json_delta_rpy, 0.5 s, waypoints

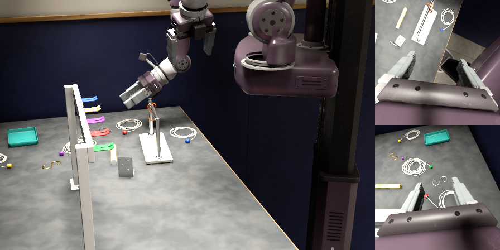R 526 -164 1003, 76 36 -54, 45 -89 3, 64. L 264 118 1235, 12 -41 -90, -82 -56 14, 94. Base. Camera 58 1431 1532, 15 -92 -35, -99 -16 -1

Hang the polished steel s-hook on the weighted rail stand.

{"right": {"position": {"x": 49.6, "y": 26.9, "z": -61.0}, "rotation": {"roll": 3.3, "pitch": -3.1, "yaw": -9.5}}, "left": {"position": {"x": 0.6, "y": -0.2, "z": -0.2}, "rotation": {"roll": -0.1, "pitch": 0.0, "yaw": 0.0}}}
